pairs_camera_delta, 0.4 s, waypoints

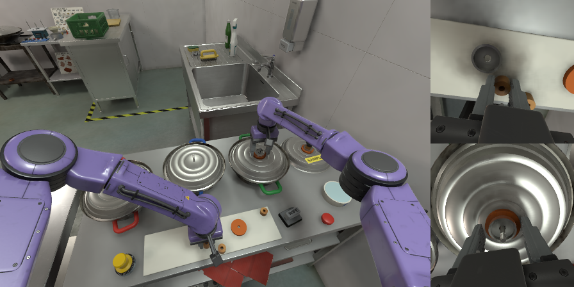R 187 32 775, 0 72 70, 100 -7 7, 58. L -29 323 605, 0 72 70, 98 -14 14, 25. Base. Camera 681, 0 -72 -70

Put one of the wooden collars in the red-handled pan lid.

R: position x=+0 y=-11 z=-18 rotation rx=+0.0 ry=+0.0 rz=-0.1 | L: position x=-10 y=-14 z=-7 grip=-25 | base forward=+0 left=+0 turn_left=+0.0
